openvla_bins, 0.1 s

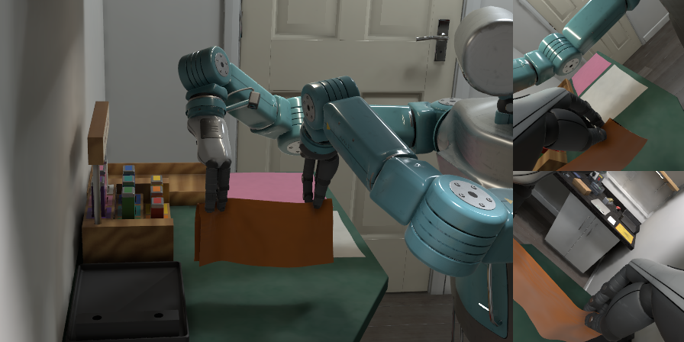R -65 52 1226, -4 95 32, 12 33 -94, 0, tips 14 38 123, 23 47 125, 4 57 123. L 100 54 1239, -4 95 32, 12 32 -94, 0, tips 17 -58 120, 21 -70 125, 4 -63 125. Base. Camera 1416, 4 -95 -32

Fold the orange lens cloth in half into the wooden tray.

128 125 130 128 131 129 0 128 128 128 128 128 128 128 128 128 128 125 130 128 128 128 0 128 128 128 128 128 128 128 128 128 128 128 128
